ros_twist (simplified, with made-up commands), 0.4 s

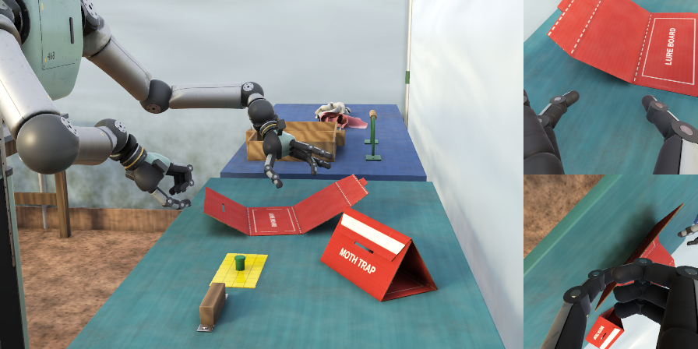R 405 1 884, 61 33 -72, 32 73 61, 0, tips 0 0 145, 23 11 108, 0 11 109, -23 11 108. L 646 250 886, 46 -63 -62, -88 -41 -24, 82, tips 0 51 145, 23 -103 129, 0 -49 147, -23 -103 129. Base. Camera 767 -1473 1319, -12 96 -24, 99 12 -2

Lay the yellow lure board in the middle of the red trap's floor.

right_twist: {linear: {x: 0.009, y: -0.031, z: 0.023}, angular: {x: -0.28, y: 0.03, z: 0.14}}
right_gripper: {position: 0.000}
right_thumb: {thumb_x: 0.000, thumb_y: 0.000, thumb_z: 0.000}
right_index: {index_x: 0.000, index_y: 0.000, index_z: 0.000}
right_middle: {middle_x: 0.000, middle_y: 0.000, middle_z: 0.000}
right_ring: {ring_x: 0.000, ring_y: 0.000, ring_z: 0.000}
left_twist: {linear: {x: -0.001, y: -0.002, z: 0.002}, angular: {x: 0.00, y: 0.00, z: 0.00}}
left_gripper: {position: 0.082}
left_thumb: {thumb_x: 0.000, thumb_y: 0.000, thumb_z: 0.000}
left_index: {index_x: 0.000, index_y: 0.000, index_z: 0.000}
left_middle: {middle_x: 0.000, middle_y: 0.000, middle_z: 0.000}
left_ring: {ring_x: 0.000, ring_y: 0.000, ring_z: 0.000}
cmd_vel: {linear: {x: 0.000, y: 0.000}, angular: {z: 0.000}}
